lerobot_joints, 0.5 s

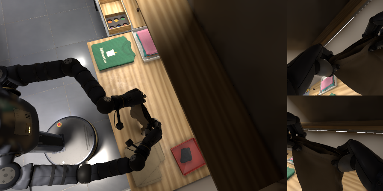R joints 57 15 -6 70 63 -68 6, 731 -143 1255, 15 75 -65, 92 14 37, 0, tips 14 44 122, 22 56 125, 3 57 125, -12 51 121, -27 53 109. L joints 94 0 -71 66 31 -91 60, 697 -35 1301, 32 15 -94, -94 -8 -33, 0, tips 18 -42 123, 20 -58 126, 3 -53 125, -13 -49 122, -27 -51 109. Torso joints 824. Base. Camera 594 -261 2136, 15 29 -95, 97 -25 7
{"right_j1.pos": 57.0, "right_j2.pos": 15.2, "right_j3.pos": -6.4, "right_j4.pos": 69.7, "right_j5.pos": 63.5, "right_j6.pos": -67.7, "right_j7.pos": 6.2, "right_grip.pos": 0, "right_thumb_x.pos": 13.6, "right_thumb_y.pos": 43.9, "right_thumb_z.pos": 122.2, "right_index_x.pos": 22.3, "right_index_y.pos": 56.5, "right_index_z.pos": 125.3, "right_middle_x.pos": 3.4, "right_middle_y.pos": 57.2, "right_middle_z.pos": 125.2, "right_ring_x.pos": -12.3, "right_ring_y.pos": 50.9, "right_ring_z.pos": 121.4, "right_little_x.pos": -27.2, "right_little_y.pos": 52.8, "right_little_z.pos": 109.3, "left_j1.pos": 93.6, "left_j2.pos": -0.3, "left_j3.pos": -70.8, "left_j4.pos": 66.3, "left_j5.pos": 30.5, "left_j6.pos": -90.8, "left_j7.pos": 59.8, "left_grip.pos": 0, "left_thumb_x.pos": 17.5, "left_thumb_y.pos": -42.2, "left_thumb_z.pos": 123.1, "left_index_x.pos": 20.4, "left_index_y.pos": -58.0, "left_index_z.pos": 126.1, "left_middle_x.pos": 3.1, "left_middle_y.pos": -52.5, "left_middle_z.pos": 124.6, "left_ring_x.pos": -12.6, "left_ring_y.pos": -48.7, "left_ring_z.pos": 122.0, "left_little_x.pos": -27.5, "left_little_y.pos": -50.7, "left_little_z.pos": 109.2, "t1.pos": 824.5, "forward.pos": 0.0, "left.pos": 0.0, "turn_left.pos": 0.0}

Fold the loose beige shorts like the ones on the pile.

{"right_j1.pos": 57.1, "right_j2.pos": 15.1, "right_j3.pos": -5.9, "right_j4.pos": 66.3, "right_j5.pos": 64.7, "right_j6.pos": -66.3, "right_j7.pos": 2.2, "right_grip.pos": 0, "right_thumb_x.pos": 20.6, "right_thumb_y.pos": 77.8, "right_thumb_z.pos": 101.2, "right_index_x.pos": 19.3, "right_index_y.pos": 33.6, "right_index_z.pos": 114.1, "right_middle_x.pos": 4.6, "right_middle_y.pos": 44.8, "right_middle_z.pos": 119.7, "right_ring_x.pos": -12.2, "right_ring_y.pos": 51.4, "right_ring_z.pos": 121.1, "right_little_x.pos": -27.3, "right_little_y.pos": 52.8, "right_little_z.pos": 109.3, "left_j1.pos": 92.3, "left_j2.pos": -1.3, "left_j3.pos": -71.7, "left_j4.pos": 64.4, "left_j5.pos": 28.8, "left_j6.pos": -88.5, "left_j7.pos": 60.5, "left_grip.pos": 0, "left_thumb_x.pos": 21.3, "left_thumb_y.pos": -78.2, "left_thumb_z.pos": 100.9, "left_index_x.pos": 19.5, "left_index_y.pos": -31.5, "left_index_z.pos": 113.6, "left_middle_x.pos": 4.6, "left_middle_y.pos": -43.3, "left_middle_z.pos": 119.6, "left_ring_x.pos": -12.6, "left_ring_y.pos": -48.6, "left_ring_z.pos": 121.9, "left_little_x.pos": -27.1, "left_little_y.pos": -51.4, "left_little_z.pos": 109.2, "t1.pos": 824.6, "forward.pos": -0.3, "left.pos": 0.0, "turn_left.pos": 0.0}
